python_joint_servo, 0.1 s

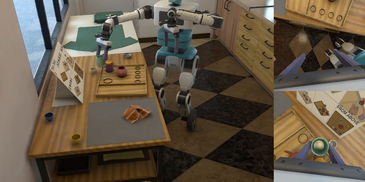R joints 80 47 -69 75 -114 87 46, 628 -379 946, 32 -12 -94, -37 -93 0, 69. L joints 104 29 -82 106 106 -100 41, 395 91 1035, 0 0 -100, -62 -78 0, 128. Torso joints 344. Base. Camera 2206 705 1872, -76 -38 -53, -43 90 -3
right.servo_j([1.394, 0.828, -1.208, 1.313, -1.998, 1.521, 0.808])
right.gripper.move(0.069)
left.servo_j([1.807, 0.513, -1.437, 1.857, 1.843, -1.748, 0.710])
left.gripper.move(0.128)
torso.move(0.344)
base.move(0.000, 0.000, 0.000)

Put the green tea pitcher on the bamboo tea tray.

right.servo_j([1.385, 0.708, -1.226, 1.191, -2.006, 1.450, 0.683])
right.gripper.move(0.065)
left.servo_j([1.806, 0.514, -1.437, 1.858, 1.844, -1.748, 0.709])
